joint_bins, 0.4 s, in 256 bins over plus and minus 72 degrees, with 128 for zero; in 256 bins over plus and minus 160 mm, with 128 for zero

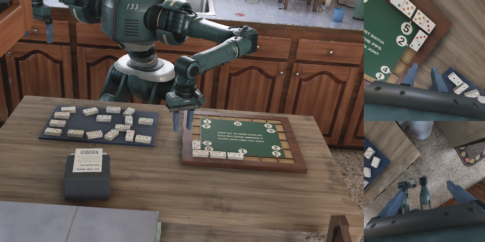R joints 120 53 -97 119 -66 97 -114, 364 -203 1063, 0 0 -100, 0 -100 0, 110. L joints 110 79 -114 98 -87 86 68, 413 458 917, -1 0 -100, 77 -64 -1, 35. Torso joints 353. Base. Camera 1523 1001 1647, -78 -38 -50, -48 88 7

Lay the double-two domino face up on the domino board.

128 128 128 128 128 128 128 255 132 119 121 155 129 122 229 82 128 128 128 128
